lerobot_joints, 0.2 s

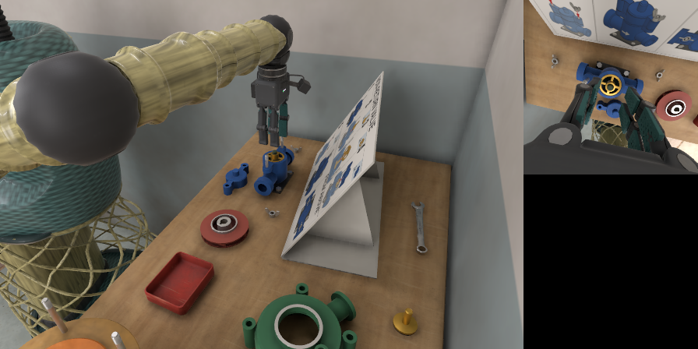R joints 113 21 80 105 111 83 -87, 639 92 146, -1 0 -100, -21 -98 0, 42. Torso joints 465. Camera 798 -664 569, -20 79 -58, 97 22 -4
{"j1.pos": 113.0, "j2.pos": 21.1, "j3.pos": 80.0, "j4.pos": 105.2, "j5.pos": 110.9, "j6.pos": 83.3, "j7.pos": -87.1, "grip.pos": 38, "t1.pos": 464.7}

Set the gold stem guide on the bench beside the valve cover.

{"j1.pos": 113.0, "j2.pos": 21.1, "j3.pos": 79.9, "j4.pos": 105.1, "j5.pos": 110.5, "j6.pos": 83.1, "j7.pos": -87.1, "grip.pos": 38, "t1.pos": 464.7}
